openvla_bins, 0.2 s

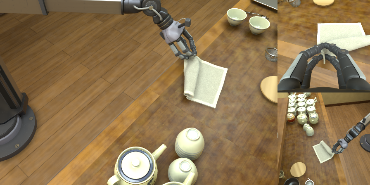R 202 -154 1055, 64 66 40, -39 73 -57, 0, tips 18 -3 147, 18 6 149, -18 8 148, -18 -7 148. Camera 791, 1 -61 -79

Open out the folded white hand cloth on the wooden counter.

127 130 134 131 124 136 1 128 128 128 128 128 128 128 128 128 128 128 128
